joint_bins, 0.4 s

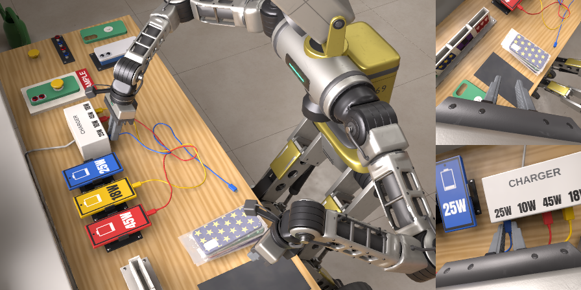R joints 79 51 -88 96 -112 69 44, 539 -249 800, 35 2 -94, 7 -100 0, 15. L joints 7 68 17 119 97 -98 150, 364 332 924, 23 -41 -88, -87 -50 0, 32. Torso joints 309. Base. Camera 676 941 1965, -24 -64 -73, -92 38 -3

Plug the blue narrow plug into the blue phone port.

128 128 128 128 128 128 128 67 129 128 127 128 128 128 128 73 128 128 128 128
